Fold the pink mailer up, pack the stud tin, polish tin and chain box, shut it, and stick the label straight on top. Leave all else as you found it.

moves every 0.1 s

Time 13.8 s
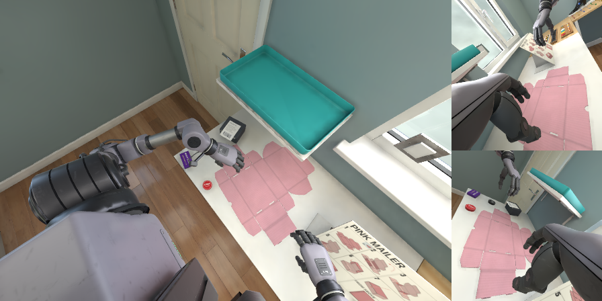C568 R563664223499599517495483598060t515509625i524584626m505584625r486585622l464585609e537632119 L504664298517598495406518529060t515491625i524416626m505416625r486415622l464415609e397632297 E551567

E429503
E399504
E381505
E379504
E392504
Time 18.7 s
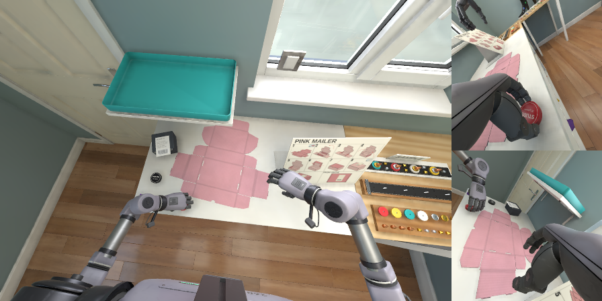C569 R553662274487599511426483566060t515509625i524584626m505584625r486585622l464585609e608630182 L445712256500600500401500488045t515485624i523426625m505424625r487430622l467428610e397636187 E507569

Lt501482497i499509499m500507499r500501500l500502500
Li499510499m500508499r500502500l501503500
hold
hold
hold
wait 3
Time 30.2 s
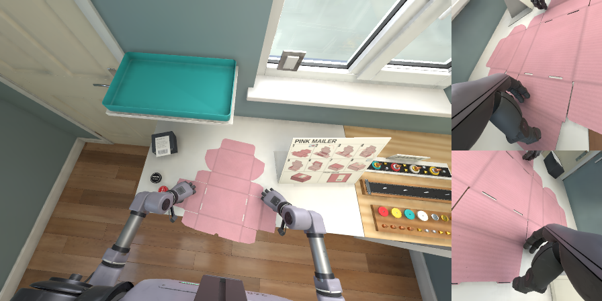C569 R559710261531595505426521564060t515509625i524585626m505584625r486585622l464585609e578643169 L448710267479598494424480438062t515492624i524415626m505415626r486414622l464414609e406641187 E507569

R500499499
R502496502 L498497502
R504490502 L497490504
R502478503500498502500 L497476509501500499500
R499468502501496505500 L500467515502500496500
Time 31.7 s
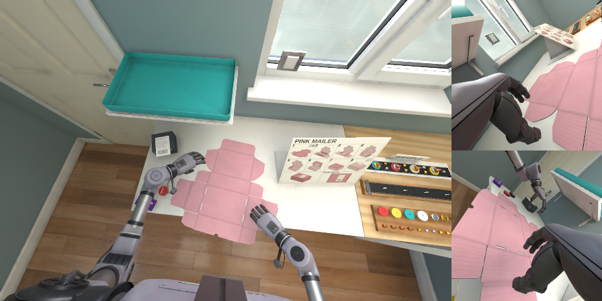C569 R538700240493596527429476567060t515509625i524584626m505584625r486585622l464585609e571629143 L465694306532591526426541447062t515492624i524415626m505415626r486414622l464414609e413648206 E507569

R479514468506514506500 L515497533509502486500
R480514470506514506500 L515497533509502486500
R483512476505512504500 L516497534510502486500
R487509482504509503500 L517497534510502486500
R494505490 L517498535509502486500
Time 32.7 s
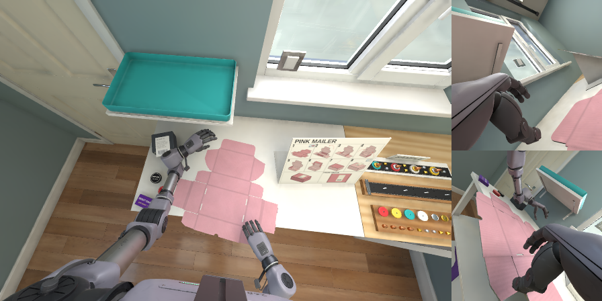C569 R529706227492593537448464578060t515509625i524584626m505584625r486585622l464585609e537619133 L480691337568559544451581468062t515492624i524415626m505415626r486414622l464414609e436649240 E507569

hold
hold
R505499506499499498500 L496501494497499504500
R509499512497497496500 L492502488495499508500
R512498515496496495500 L488504481493499512500
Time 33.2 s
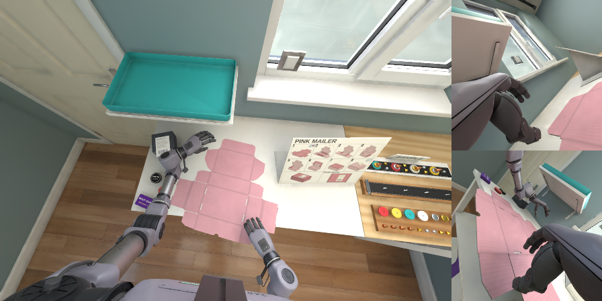C569 R532706230495594534445469577060t515509625i524584626m505584625r486585622l464585609e541621134 L477692333562566541445575464062t515492624i524415626m505415626r486414622l464414609e434650236 E507569

R514497518495496494500 L485504477491498514500
R516497521494496493500 L483504474491497515500
R518497523494496493500 L483504475491498515500
R519497523494496492500 L484505476491498515500
R518497524494496492500 L484505476490498515500
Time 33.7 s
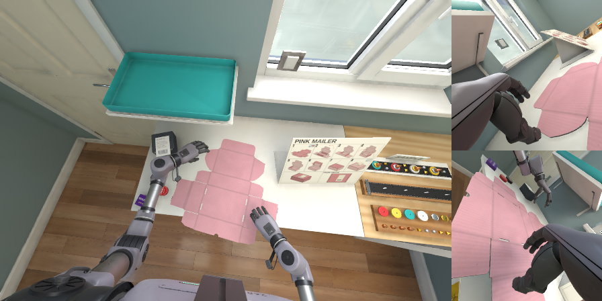C569 R541704242506597524435486575060t515509625i524584626m505584625r486585622l464585609e564628141 L467695319538588530428548449062t515492624i524415626m505415626r486414622l464414609e422651219 E507569

R518497523493496492500 L484505475490498515500
R518497523493496492500 L484505475490498515500
R519497524493496492500 L484505475490498515500
R519498524493496492500 L484505475490499515500
R519497524493495492500 L484506475490499516500
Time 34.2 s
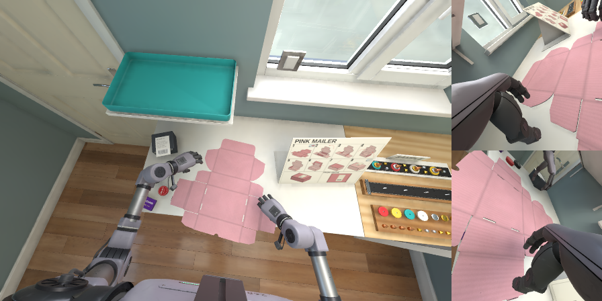C569 R552703255520597512429506570060t515509625i524584626m505584625r486585622l464585609e579636157 L458698304510599513421516441062t515492624i524415626m505415626r486414622l464414609e411648211 E507569

R517498522494495492500 L484506476490498515500
R515502520495496493500 L484506475490497515500
R512506517495497494500 L484507476490498515500
R509508512496498496500 L486512477491498514500
R505509508498498497500 L489516481493499511500
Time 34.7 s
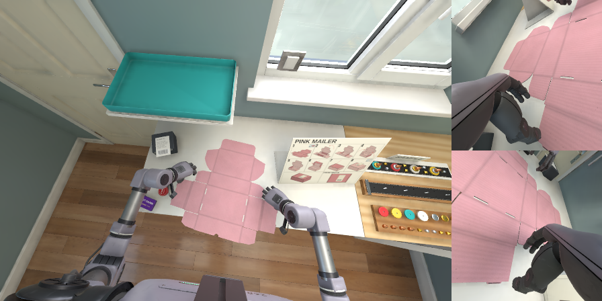C569 R559705263530595505426520564060t515509625i524584626m505584625r486585622l464585609e581642170 L449703291482598496424484437062t515492624i524415626m505415626r486414622l464414609e407646206 E507569

R503510503 L494518487495499507500
R500510501 L499516495
R500508500500500500500 L502511499
R500507500 L500508500
R499505500 L500506500
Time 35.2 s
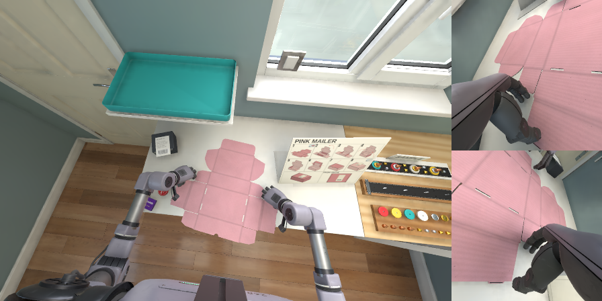C569 R560710264531595505425521563060t515509625i524584626m505584625r486585622l464585609e578644172 L447710288478597493425479437062t515492624i524415626m505415626r486414622l464414609e410647205 E507569

R499503500 L500505501
R500502500 L500503501
L500502500
hold
hold
Ri500501500 Li500498500
hold
Li500497500
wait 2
R498500499 L501501497
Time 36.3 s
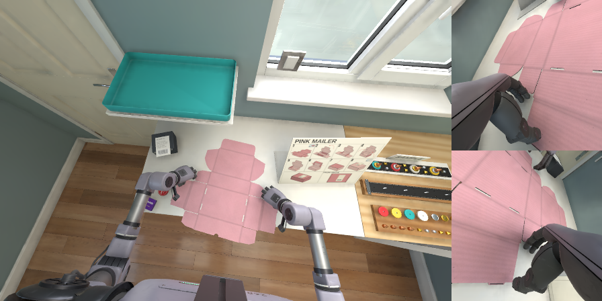C569 R560710264531595505425521563060t515509625i524584625m505584625r486585622l464585609e578644172 L448711288479598494425480438062t515492624i524416626m505415626r486414622l464414609e411647205 E507569

R496500497 L502500495i500497499
R496500496 L503500493i500497499
R498500497 L502500492
R500500498 L501500490
R501500498 L499500488i500500501
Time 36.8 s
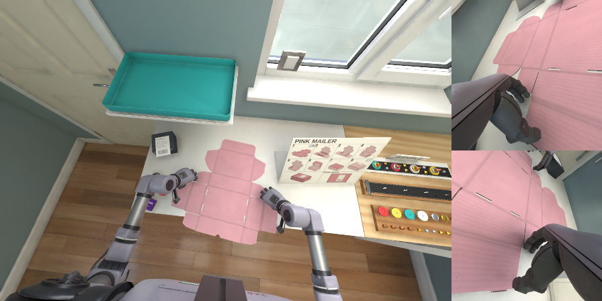C569 R558710263531595505425521563060t515509625i524584626m505584625r486585622l464585609e577644170 L449711285478597493425479437063t515492624i524413625m505415626r486414622l464414609e411647201 E507569

R502500497 L499500484
R502500497 L499501482i500502501
R502500496 L499501480
R502500496 L499501479i500502500
R502500496 L499501479i500502500
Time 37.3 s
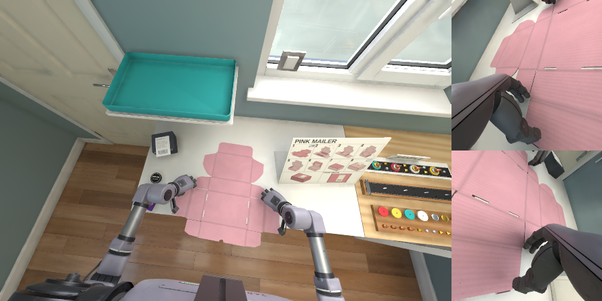C569 R559710261531595505425521563060t515509625i524585625m505584625r486585622l464585609e578643169 L448711275479597493425479437063t515492624i524414626m505415626r486414622l464414609e408644193 E507569

R502500497 L500501482
Ri500499500 L500501486
R501500498 L500501490i500501500
Li500501500
hold
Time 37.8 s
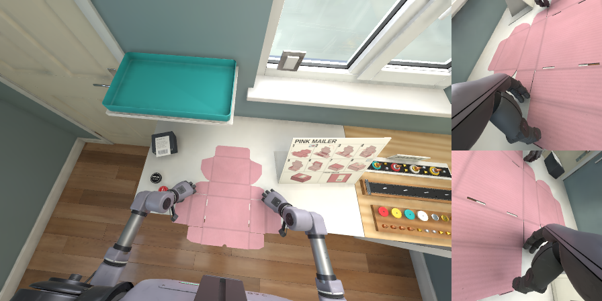C569 R560710260531595505425521563060t515509625i524584625m505584625r486585622l464585609e579642168 L448711269479597494425479437062t515492624i524415626m505415626r486414622l464414609e407642188 E507569

hold
R501501497 L500500499r500501500l500501500
R501501494 L501500498t500499500i500501500m500501500
hold
R500500498
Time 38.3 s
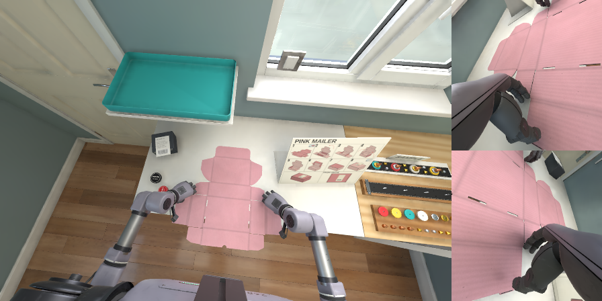C569 R560710258531595505425521563060t515509625i524584625m505584625r486585622l464585609e580641167 L449711268478597493425479437061t515491624i524416625m505415626r486415622l464415609e407642187 E507569

R502496502 L499496503
R504490504 L499489505
R503479505500499501500 L500476509501501499500
R501470504501498503500 L501467513502501497500
R495472499502496507500 L505474521505501493500
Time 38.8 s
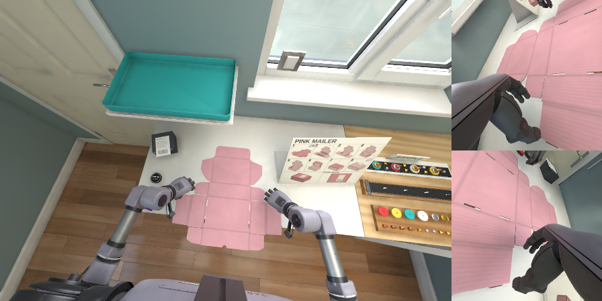C569 R561700260527596507423517562060t515509625i524584625m505584625r486585622l464585609e586639168 L449700273482598496424483438061t515491624i524416625m505415626r486415622l464415609e402641191 E507569

R487480494503493511500 L512485529507501488500
R483486491503492514500 L515493532509502485500
R482489489504493514500 L515495533509502485500
R480495483506497514500 L515496533509502485500
R478502476506503513500 L515497532510502486500
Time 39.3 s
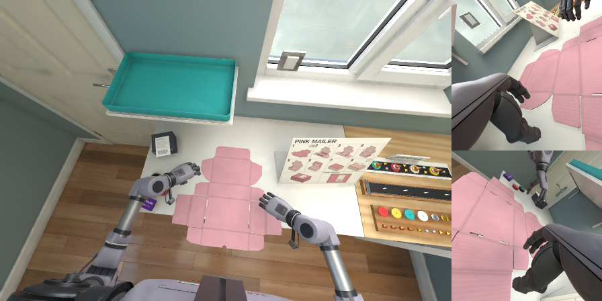C569 R550694254502599517416492554060t515509625i524584625m505584625r486585622l464585609e590634161 L458696292509599512421515441061t515491624i524416625m505415626r486415622l464415609e405644199 E507569

R477509471506508510500 L514497532510501486500
R478513470507512508500 L515497533509501485500
R478515470507514507500 L516497534509502485500
R479515470506514506500 L516497533510502486500
R479515470506513506500 L515496532510501486500
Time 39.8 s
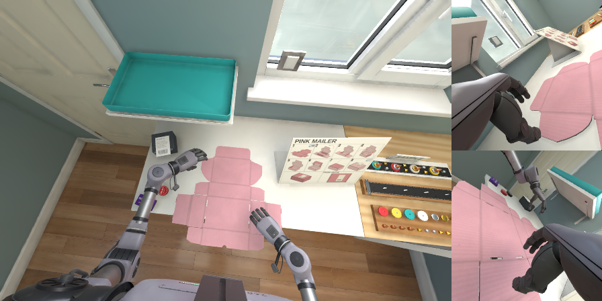C569 R538701238493595529433474570060t515509625i524584625m505584625r486585622l464585609e566627140 L467694311536589528428546448061t515491624i524416625m505415626r486415622l464415609e417650209 E507569

R480515470506513506500 L515497532510501485500
R483512475505511505500 L516497533510502485500
R488509483504508503500 L516497534510502486500
R495504492502504501500 L516497534509501486500
R498501498 L516498532509501487500
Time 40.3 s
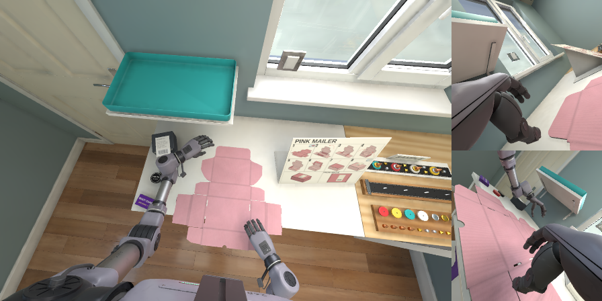C569 R531706228491593537447464577060t515509625i524584625m505584625r486585622l464585609e541620133 L477691330560568541444573461061t515491624i524416625m505415626r486415622l464415609e430651227 E507569

R500500500500500500500 L514498527507501489500
L510499520505501492500
L504500511503501496500
hold
L500501499500500500500
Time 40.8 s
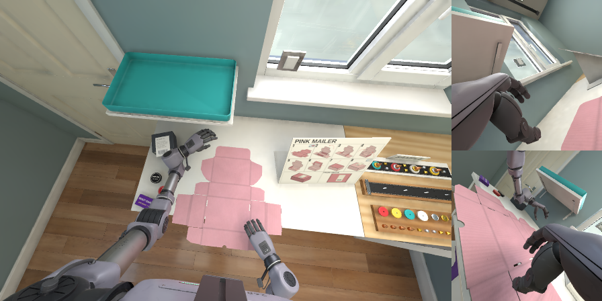C569 R531706228491593537447464577060t515509625i524584625m505584625r486585622l464585609e541620133 L480691337567559545451581468061t515491624i524416625m505415626r486415622l464415609e437649240 E507569

hold
Ri500501500 L500500500
Rt516507501i501510499m500504501
Rt543531493i503530493m500517502r499510500l499503499
Rt553555477i505547482m500544495r497531496l497512496
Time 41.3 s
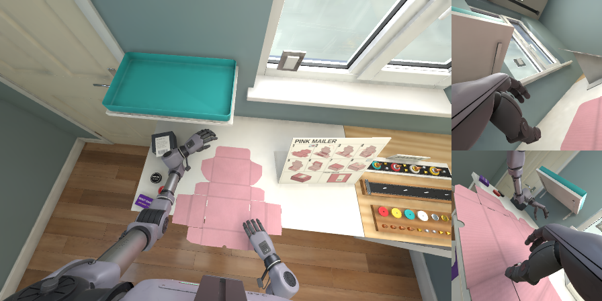C569 R531706228491593537447464577059t546526623i526604622m505596627r485591622l464586609e541620133 L480691337567559545451581468061t515491624i524416625m505415626r486415622l464415609e437649240 E507569

Rt536571460i505543477m500560479r495550484l494527486
Rt498567457i503525483m500543481r496542481l494529483
Rt485542471i501510491m500519487r498522486l495524481
Rt485518488i501507493m500509491r499509492
Rt493505497r499507492l499506493
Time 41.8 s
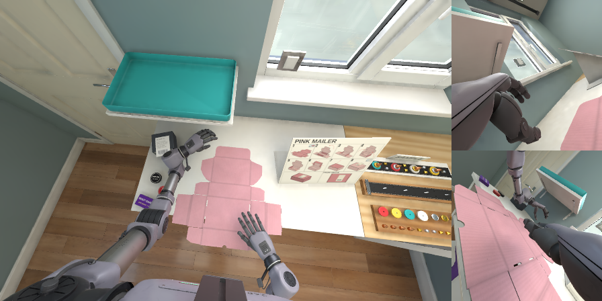C569 R531706228491593537447464577030t559601576i530642599m505650605r480640603l456619589e541620133 L480691337567559545451581468061t515491624i524416625m505415626r486415622l464415609e436649240 E507569

R500504500t495503498l499503496
R500522500t496503499
R500540500i500501499l500500499
R500543501t499501500l500499500
R500539500i500501499
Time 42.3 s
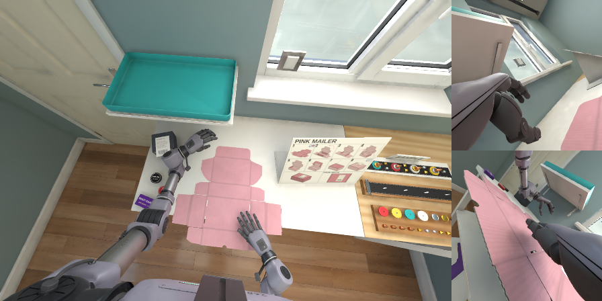C569 R531722228491592537447464577030t556604574i530644596m505653602r480644597l457618590e540627140 L480691337567559545451581468061t515491624i524416625m505415626r486415622l464415609e437649240 E507569

R500527499t501500500i500501499l499503496
R500515500501499500500t499500500
R500508501505499499500
R500505503510500499500t497501500
R500504504512500499500t498501500
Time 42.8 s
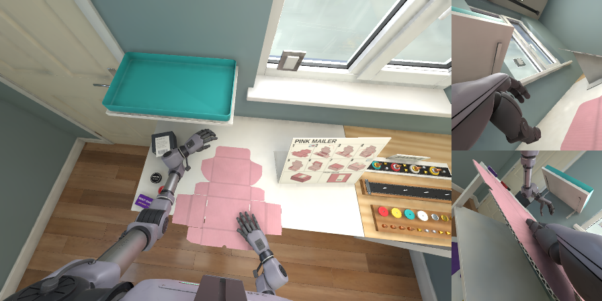C569 R531729229491588547446456572030t555604574i530645595m505653602r480644597l456619589e539632146 L480691337567559545451581468061t515491624i524416625m505415626r486415622l464415609e436649240 E507569

R501504505513500498500
R501504505513501498500t502499500
R501504505512501498500
R501503504507500498500
hold
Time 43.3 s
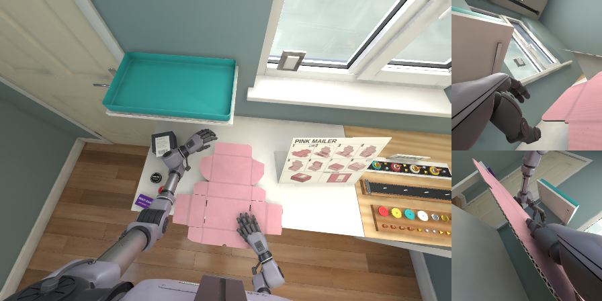C569 R531729232493578562446444563030t556604574i530645595m505653602r480644597l456620589e539637151 L480691337567559545451581468061t515491624i524416625m505415626r486415622l464415609e437649240 E507569

hold
hold
Rt500500501 L510511500500502500500
L520520500500505500500
L527514499500508500500
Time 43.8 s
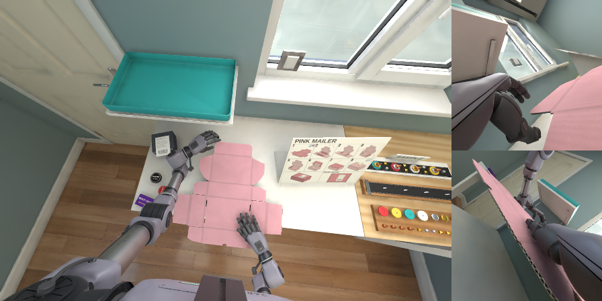C569 R531729232493578562445445563030t556604575i530645595m505653602r480644597l456620589e539637151 L486696337570559541449581470061t515491624i524416625m505415626r486415622l464415609e439647245 E507569

L527503498500510500500
L519495497500508500500
R499501500499500500500t501500500 L511492497500504501500
R499499498493500500500 L504494497499502501500
R499497496487500501500t502499500 L501497499499502500500
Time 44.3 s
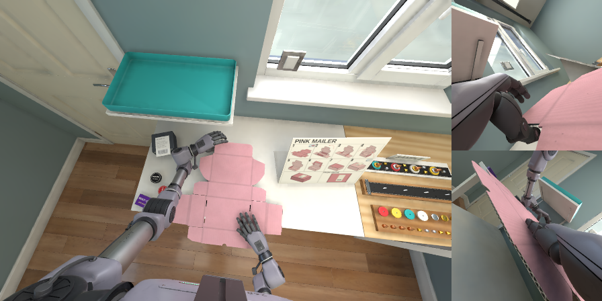C569 R531729231492582557446449566031t557603575i530645595m505653602r480644597l456620589e539636150 L494694335573559534446580475061t515491624i524416625m505415626r486415622l464415609e443646249 E507569

R500496495485501501500t498501500 L500497500
R500496495485500501500t498501500 L500498500500501500500
R500497495484499502500t501500500i500499501 L500499499500501500500
R501499496485498503500t501500500m500499501 L500498500
R501501497486497503500t502499500 L500498499500501500500t501499500
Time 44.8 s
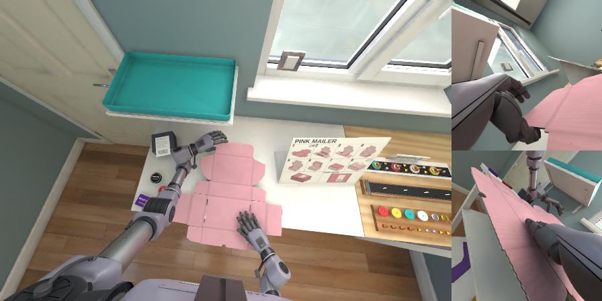C569 R531728228489593534446465577032t557603575i531646594m505656599r480645597l456620588e542632145 L494693335574559532446581476061t515492624i524416625m505415626r486415622l464415609e442645249 E507569

R502503497486497503500m500497503r500499502 L500498499500502500500
R501504497490498502500i500498503m500496505r500499502
Rt498501500i500497504r500499502 L499498500t500498500
Ri500496504m500495506r500497504l500502497 L499493497t500498500
Rm500494507 L499486495500501500500
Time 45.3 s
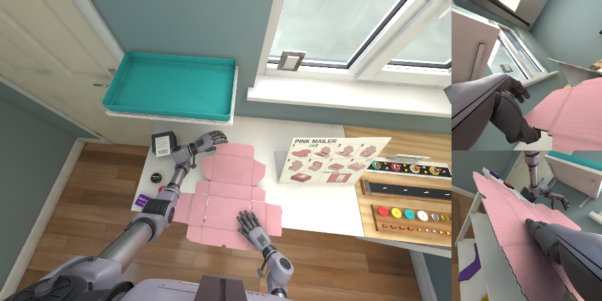C569 R531728227484596524445471579033t556604575i531646594m505657598r480647595l456621587e547632144 L494690334574559531445581477061t515491624i524416625m505415626r486415622l464415609e442646248 E507569

Rt500500499m500493508l500502497 L500479492500502501500
Rt501500500i499495505r500497504l500502496 L500473490500503501500t501498500
Rt499500500m500493508r500496504l500502496 L499468486499504501500
Rt499500500m500492509r500497504l500502495 L498466484499504501500
Rt499500500i500497504r500497504 L499462479499505501500
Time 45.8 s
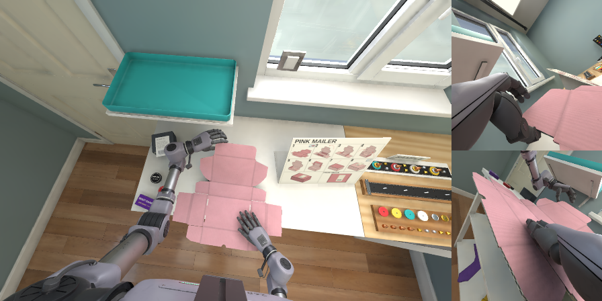C569 R531727227484596524446471579031t555604574i530644595m505656598r480647595l456622585e547632144 L493674326575561526442579480060t515491624i524416625m505415626r486415622l464415609e438650237 E507569

Rm500492509r501496505l500500499 L499459473499506502500
R500506498i499496505r500496504l500499502 L498460468499506503500t501497500
Ri499494506m500491510r501495505l500500502 L498462463499507502500
Ri499494507m500491510r500496504l500500501 L498466460499508502500
Ri499494507m500490511r501495506 L498470458500508502500
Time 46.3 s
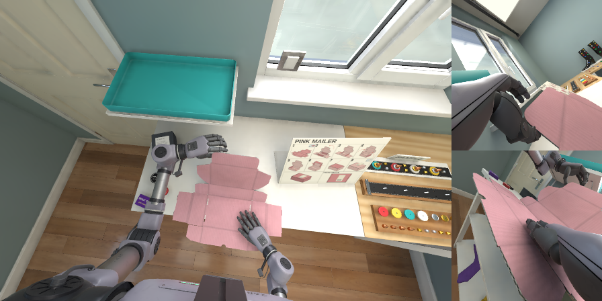C569 R531727227483596524446470579031t555604574i530644596m505655599r480646596l456622585e547632144 L492654307574566516435575487060t515491624i524416625m505415626r486415622l464415609e431652224 E507569

Ri499494507m500490511 L497474456500507502500
Rm500489511r501495506 L497478455499507502500
Ri499494507m500489511 L497481453499507502500t500498501
Rm500489511 L497484452499507502500
Rm500489511 L497489450499506502500
